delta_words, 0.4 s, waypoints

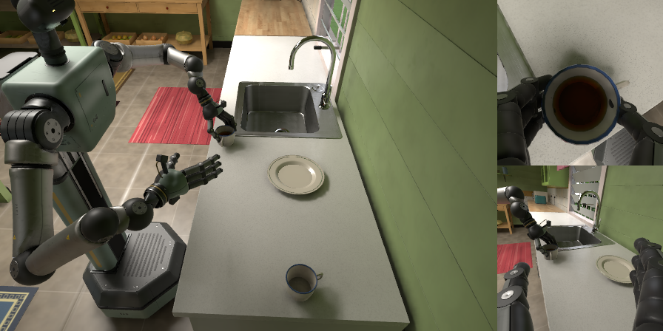R -153 567 640, 46 7 88, 88 -17 -45, 126, tips 0 -75 145, 23 74 147, 0 74 147, -23 74 147. L -102 770 1053, 48 80 -36, -59 -1 -81, 73, tips 0 47 145, 23 -40 147, 0 -44 147, -23 -40 147. Camera 815, 0 67 74, 100 0 0

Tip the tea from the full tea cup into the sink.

R right 0 L right 19 up 41 away 18 ccw 5 close 15t500476496i500514498m500520498r500514498
